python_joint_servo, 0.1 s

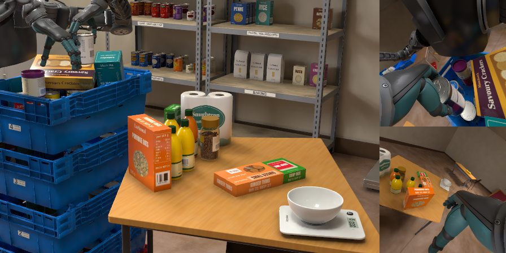R joints 41 72 -13 134 71 -96 46, 430 -307 393, 0 0 -100, 100 0 0, 96, tips 15 -12 123, 21 106 124, 4 106 125, -13 107 122. L joints 75 48 -52 127 126 -92 -43, 289 104 395, 0 0 -100, 62 78 0, 61, tips 14 -10 124, 22 -85 125, 4 -87 125, -13 -79 122. Torso joints 351. Base. Camera 1298 -1768 717, -29 91 -30, 95 31 1
right.servo_j([0.708, 1.249, -0.224, 2.345, 1.232, -1.684, 0.800])
right.gripper.move(0.096)
right.move_thumb(0.015, -0.012, 0.123)
right.move_index(0.021, 0.106, 0.124)
right.move_middle(0.004, 0.106, 0.125)
right.move_ring(-0.013, 0.107, 0.122)
left.servo_j([1.307, 0.837, -0.910, 2.219, 2.198, -1.597, -0.758])
left.gripper.move(0.061)
left.move_thumb(0.014, -0.010, 0.124)
left.move_index(0.022, -0.085, 0.125)
left.move_middle(0.004, -0.087, 0.125)
left.move_ring(-0.013, -0.079, 0.122)
torso.move(0.351)
base.move(0.000, 0.000, 0.000)

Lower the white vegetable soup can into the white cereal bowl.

right.servo_j([0.711, 1.246, -0.228, 2.344, 1.229, -1.685, 0.800])
left.servo_j([1.309, 0.837, -0.909, 2.216, 2.200, -1.599, -0.758])
left.gripper.move(0.046)
left.move_thumb(0.018, -0.065, 0.104)
left.move_index(0.020, -0.050, 0.117)
left.move_middle(0.004, -0.066, 0.121)
left.move_ring(-0.013, -0.073, 0.121)
base.move(0.017, -0.003, -0.025)
